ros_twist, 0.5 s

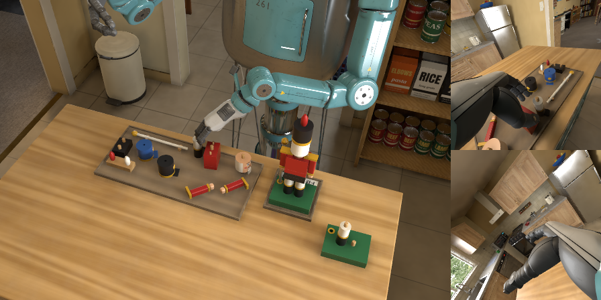R 547 -144 1441, 11 99 -10, 99 -12 -10, 96, tips 15 -12 123, 21 106 124, 4 106 125. L 397 -64 1001, -11 -41 -91, -96 27 0, 43, tips 15 -18 124, 21 -76 125, 4 -76 125. Base. Camera 1219 454 1972, -59 -33 -73, -49 87 -1

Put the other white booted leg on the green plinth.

right_twist: {linear: {x: 0.000, y: 0.000, z: 0.000}, angular: {x: 0.00, y: 0.00, z: 0.00}}
right_gripper: {position: 0.096}
right_thumb: {thumb_x: 0.000, thumb_y: 0.000, thumb_z: 0.000}
right_index: {index_x: 0.000, index_y: 0.000, index_z: 0.000}
right_middle: {middle_x: 0.000, middle_y: 0.000, middle_z: 0.000}
left_twist: {linear: {x: 0.023, y: -0.040, z: -0.044}, angular: {x: -0.06, y: 0.02, z: 0.10}}
left_gripper: {position: 0.043}
left_thumb: {thumb_x: 0.000, thumb_y: 0.000, thumb_z: 0.000}
left_index: {index_x: 0.000, index_y: 0.000, index_z: 0.000}
left_middle: {middle_x: 0.000, middle_y: 0.000, middle_z: 0.000}
cmd_vel: {linear: {x: 0.000, y: 0.000}, angular: {z: 0.000}}
